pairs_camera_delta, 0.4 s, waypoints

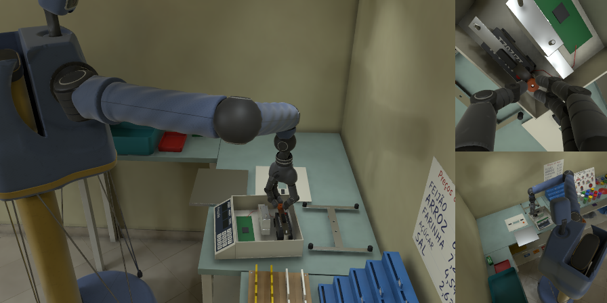R 203 193 1608, 2 87 50, -73 -33 60, 11, tips 0 -18 176, 15 17 177, -15 16 177. Base. Camera 1048, -1 -87 -49

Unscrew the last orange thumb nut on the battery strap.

position x=+0 y=+0 z=+3 rotation rx=-1.1 ry=-39.9 rz=-22.6 grip=-4 thumb thumb_x=+0 thumb_y=+3 thumb_z=-1 index index_x=+0 index_y=+0 index_z=+0 middle middle_x=+0 middle_y=-1 middle_z=+0 | base forward=+0 left=+0 turn_left=+0.0
